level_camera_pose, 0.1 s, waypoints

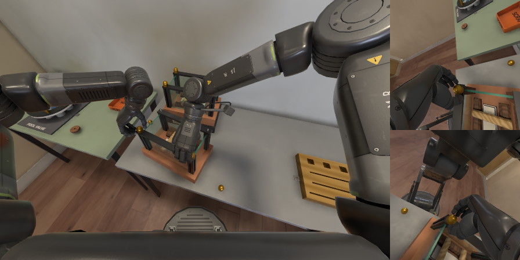R -13 438 236, 0 100 0, -37 0 -93, 31, tips 15 24 124, 21 69 125, 4 70 125, -13 70 122, -27 72 109. L -234 435 357, 17 98 1, 98 -17 11, 31, tips 15 -24 124, 21 -70 125, 4 -69 125, -12 -70 122, -28 -72 110. Base. Head 0 51. Camera 656, 0 79 62, 100 0 0
R497609309500600500463500407031t500500500i500500500m500500500r500500500l500500500 L442609339517598501598483511031t500500500i500500500m500500500r500500500l500500500 B500500500 E500500

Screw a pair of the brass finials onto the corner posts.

R496609309501600500463501407026t500504500i500495500m500495500r500494500l500495500 L441609339517598502598483510026t500496500i500505500m500505500r500506500l500505500
